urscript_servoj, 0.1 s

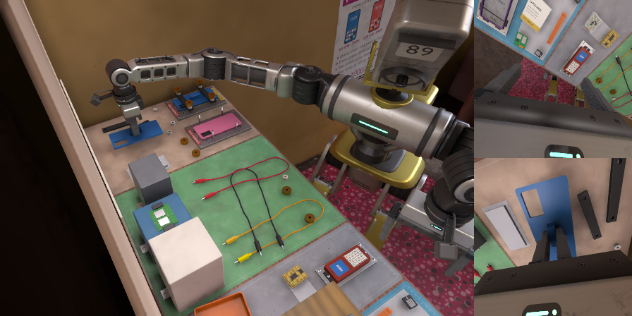R joints 86 78 -74 56 82 -100 1, 384 -640 73, 0 0 -100, -40 -91 0, 13. L joints 126 48 -97 106 -62 102 -120, 381 199 217, 0 0 -100, 0 -100 0, 110. Torso joints 281. Base. Camera 840 138 794, -55 -43 -71, -62 79 -1
servoj([1.5034, 1.3652, -1.2863, 0.9759, 1.4349, -1.7390, 0.0125]) # right
rq_move(226) # right
servoj([2.1963, 0.8451, -1.6981, 1.8582, -1.0737, 1.7803, -2.1021]) # left
rq_move(0) # left
set_torso([0.281])
set_base([0.000, 0.000, 0.0000])

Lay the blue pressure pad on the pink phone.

servoj([1.5057, 1.5127, -1.2589, 1.2376, 1.4836, -1.7996, 0.1183]) # right
rq_move(255) # right
